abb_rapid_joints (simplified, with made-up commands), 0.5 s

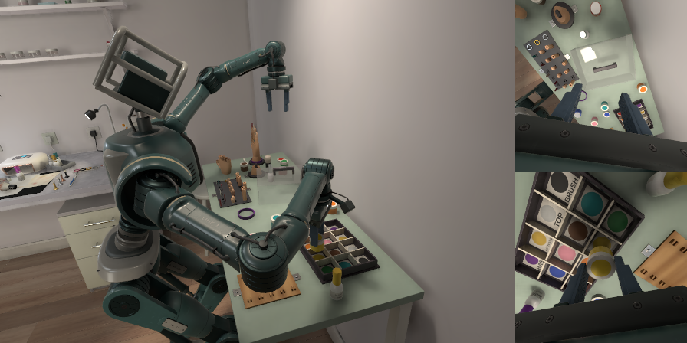R joints 72 54 -66 106 -97 100 93, 449 -254 81, 0 3 -100, -69 -72 -2, 41. L joints 131 29 -107 68 -57 107 -92, 497 196 358, -1 -2 -100, 76 -65 1, 57. Torso joints 292. Base. Camera 151 -868 596, 20 89 -41, 96 -26 -7
T_ROB_R: MoveAbsJ [72.1,53.9,-66.5,105.7,-96.6,100.1,92.7], v10, fine, tool0;
T_ROB_R: g_MoveTo 40.5;
T_ROB_L: MoveAbsJ [131.2,29.0,-107.1,67.7,-56.9,106.7,-91.7], v10, fine, tool0;
T_ROB_L: g_MoveTo 56.8;
Set_torso [291.6];
Set_base [0.0,0.0,0.0];

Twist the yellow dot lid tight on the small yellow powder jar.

T_ROB_R: MoveAbsJ [72.1,53.9,-67.1,105.4,-98.0,100.5,92.2], v20, fine, tool0;
T_ROB_R: g_MoveTo 35.9;
T_ROB_L: MoveAbsJ [131.4,27.5,-107.5,66.3,-58.1,107.6,-92.3], v20, fine, tool0;
Set_base [0.0,-0.2,0.0];
